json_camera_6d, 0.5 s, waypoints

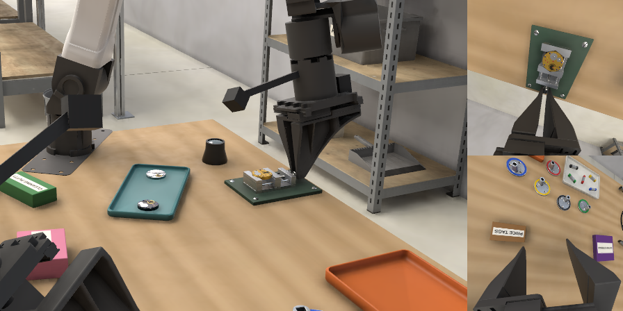R -82 115 497, 57 73 37, 69 -19 -70, 75. L 86 19 1040, 15 97 21, -47 -12 88, 9. Camera 397, 4 -94 -35
{"right": {"position": [-0.082, 0.115, 0.497], "rotation": [0.443, -0.653, 0.615, 0.692, -0.187, -0.697], "gripper": 0.075}, "left": {"position": [0.086, 0.019, 1.040], "rotation": [-0.871, 0.231, -0.434, -0.468, -0.119, 0.876], "gripper": 0.009}}

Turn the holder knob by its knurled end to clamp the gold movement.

{"right": {"position": [-0.082, 0.115, 0.497], "rotation": [0.442, -0.653, 0.615, 0.692, -0.188, -0.697], "gripper": 0.075}, "left": {"position": [0.084, 0.019, 1.044], "rotation": [-0.844, 0.223, -0.489, -0.364, 0.433, 0.825], "gripper": 0.004}}
